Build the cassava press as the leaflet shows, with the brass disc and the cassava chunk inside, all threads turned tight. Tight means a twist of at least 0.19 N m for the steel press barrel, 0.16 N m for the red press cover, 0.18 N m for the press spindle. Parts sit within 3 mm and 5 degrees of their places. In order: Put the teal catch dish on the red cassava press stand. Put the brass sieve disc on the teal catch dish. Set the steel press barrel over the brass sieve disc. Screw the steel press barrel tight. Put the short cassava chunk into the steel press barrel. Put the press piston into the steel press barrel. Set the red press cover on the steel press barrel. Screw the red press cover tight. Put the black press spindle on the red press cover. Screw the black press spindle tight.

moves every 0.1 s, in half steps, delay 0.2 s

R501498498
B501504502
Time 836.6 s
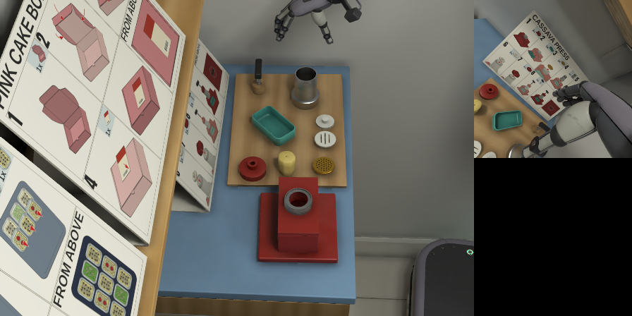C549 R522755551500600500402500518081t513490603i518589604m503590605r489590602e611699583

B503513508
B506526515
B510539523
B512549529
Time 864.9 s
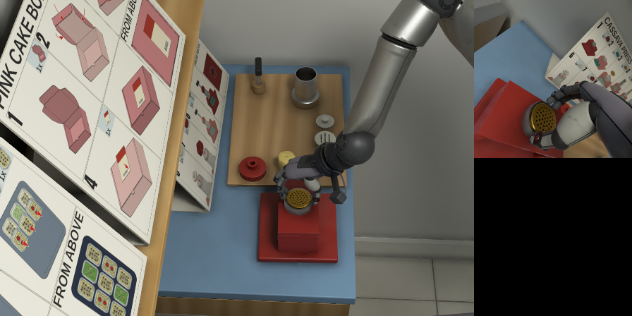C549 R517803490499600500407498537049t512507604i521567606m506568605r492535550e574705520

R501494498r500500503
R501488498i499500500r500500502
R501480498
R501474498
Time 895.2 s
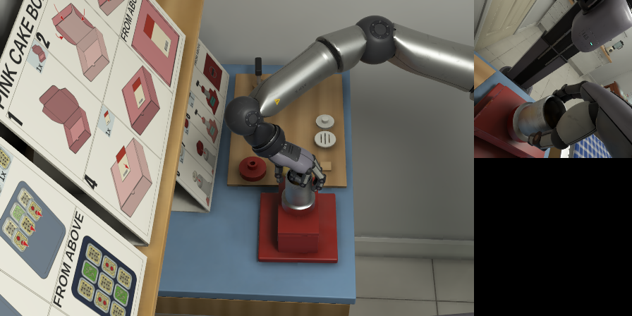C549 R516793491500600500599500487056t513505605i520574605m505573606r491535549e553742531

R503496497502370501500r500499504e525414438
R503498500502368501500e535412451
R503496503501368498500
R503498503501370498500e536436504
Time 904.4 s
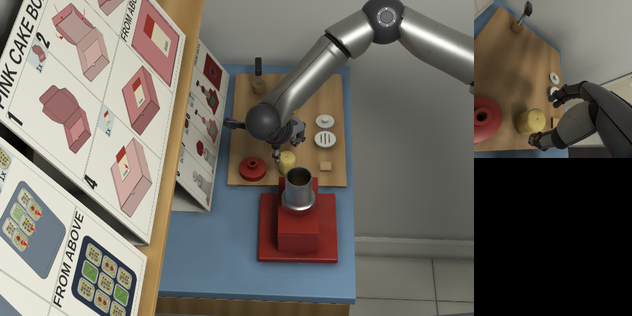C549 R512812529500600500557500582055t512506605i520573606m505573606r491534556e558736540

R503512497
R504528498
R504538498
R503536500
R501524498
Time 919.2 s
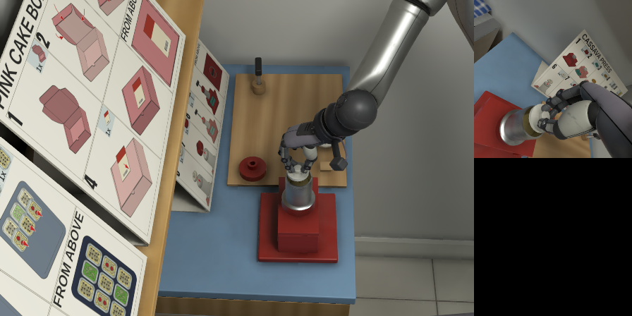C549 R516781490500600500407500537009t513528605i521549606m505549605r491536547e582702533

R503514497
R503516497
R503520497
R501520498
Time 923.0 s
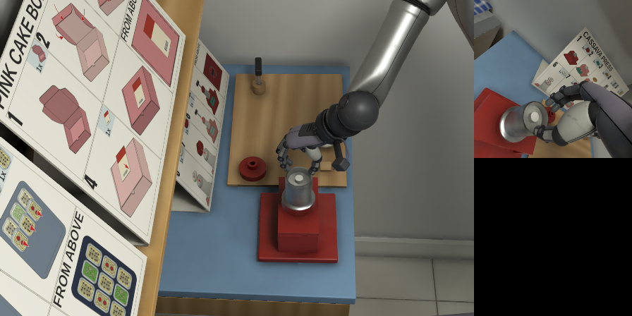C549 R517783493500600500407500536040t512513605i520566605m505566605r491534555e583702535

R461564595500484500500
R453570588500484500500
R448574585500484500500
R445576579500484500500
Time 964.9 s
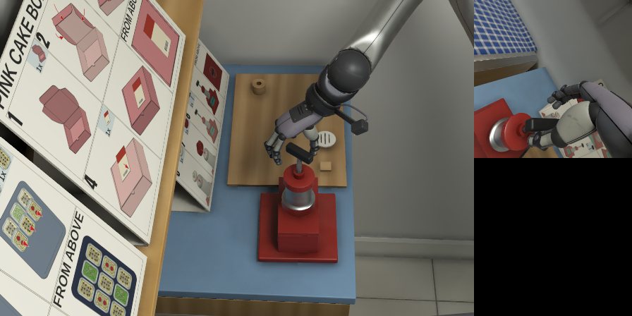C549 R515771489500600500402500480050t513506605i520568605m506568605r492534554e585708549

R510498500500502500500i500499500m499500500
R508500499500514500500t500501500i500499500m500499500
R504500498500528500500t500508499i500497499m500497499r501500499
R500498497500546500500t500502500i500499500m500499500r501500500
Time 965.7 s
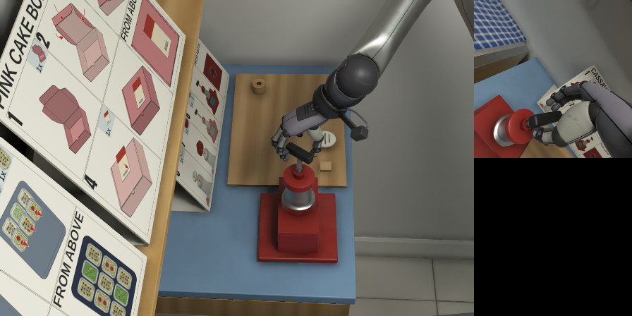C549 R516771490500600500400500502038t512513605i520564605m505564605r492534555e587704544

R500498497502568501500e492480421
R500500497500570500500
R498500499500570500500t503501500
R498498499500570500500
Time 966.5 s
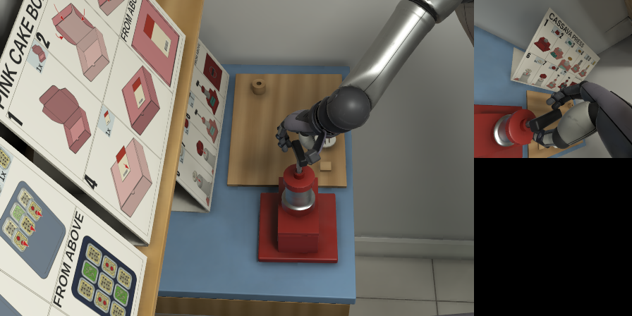C549 R516770490500600500430500571042t510512604i520565605m506567605r492534556e584699521

R501498498500540500500t507503500m498497500e490508465
Rt509503500
Rt512503500m497495499
R503498500500506500500t514504500
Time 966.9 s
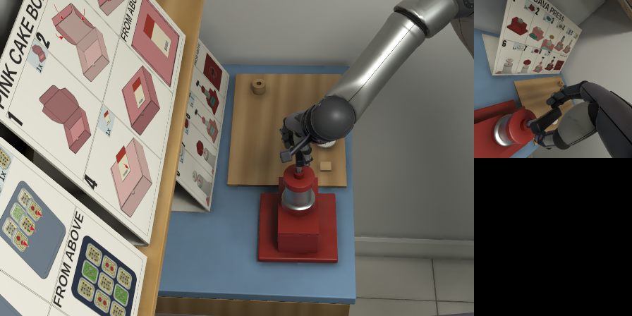C549 R516770490500600500459500591043t507512604i520565605m507568606r492534556e580701514

Rt515504500m497494499
Rt516504500m496493499
R501498498500502500500t519500500i500505500m495498499
R501498498500494500500t520490500i500514500m494508499
R501498498500486500500t521480500i500521500m493519499
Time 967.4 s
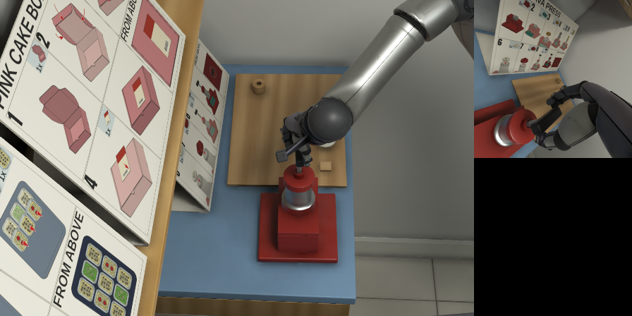C549 R516771490500600500464500593043t505512604i520565605m508568606r492534556e580701512

R501498498500476500500t522477498i500518499m493524499
R500498497500468500500t505484497m499517499
R501490498500468500500t491494499i500504499m503506500
R503478500500472500500t490500500m504499500
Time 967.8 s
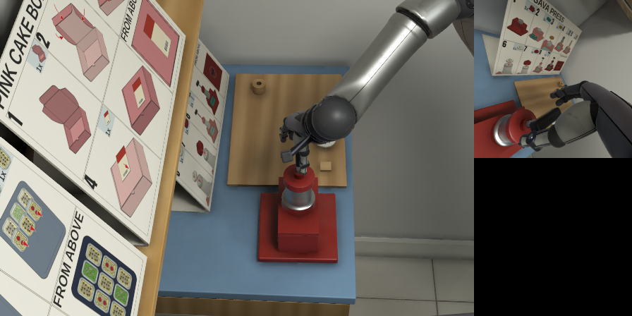C549 R516770490500600500456500590079t525494604i520586605m501585605r492534556e581700514

R503462500500478500500t490502501
R506452499500484500500
R522448505500486500500
R544452510500488500500t498500500e538484545
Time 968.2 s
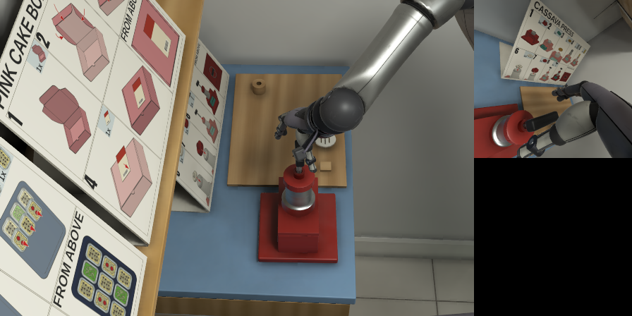C549 R516768490500600500441500581081t516488603i520589604m505590605r492534556e584699518

R570456516500486500500t499500500e540492574
R590462520500484500500e535504599
R597468523500482500500e530518608
R595474524500482500500e524526603
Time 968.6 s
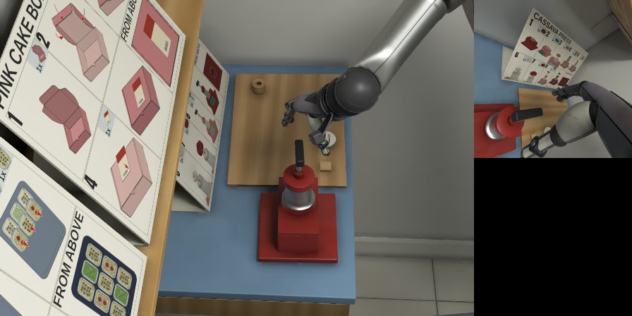C549 R522759492500600500435500576081t513489603i520589604m505590605r492534556e590696526

R578484518501486498500e514530584
R559494513501488498500e505528563
R535500508e499520536
R516502503
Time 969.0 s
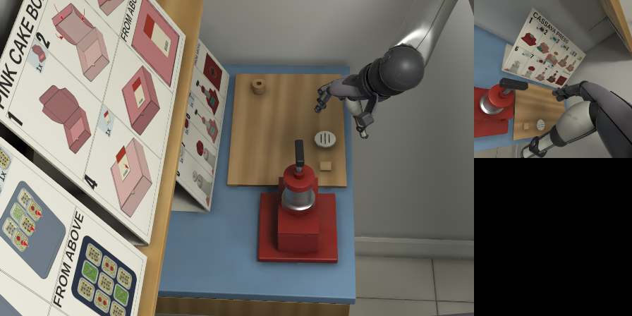C549 R536755495499600500428500569081t513489603i520589604m505590605r492534556e594700543

hold
hold
hold
hold
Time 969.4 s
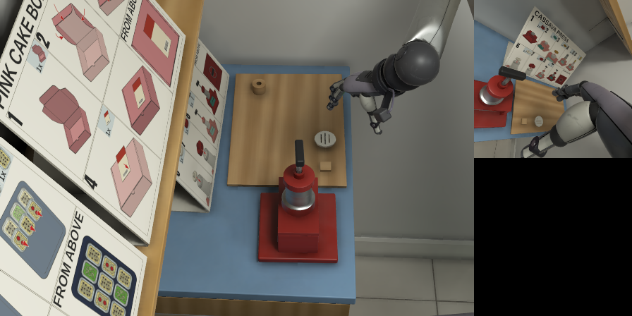C549 R542755497500600500425500567081t513489603i520589604m505590605r492534556e594702548

hold
hold
hold
hold
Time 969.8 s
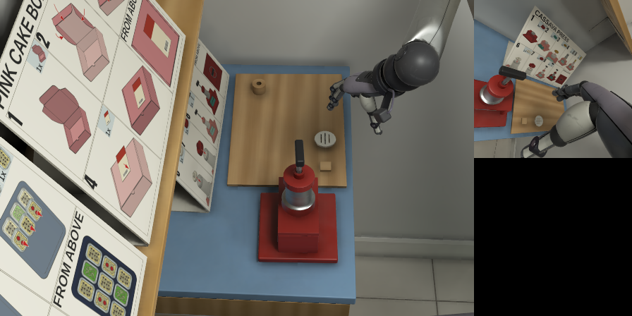C549 R542755497500600500425500567081t513489603i520589604m505590605r492534556e594702548

hold
hold
hold
hold
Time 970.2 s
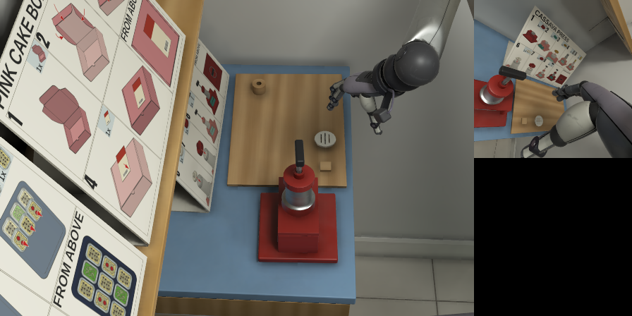C549 R542755497500600500425500567081t513489603i520589604m505590605r492534556e594702548

done
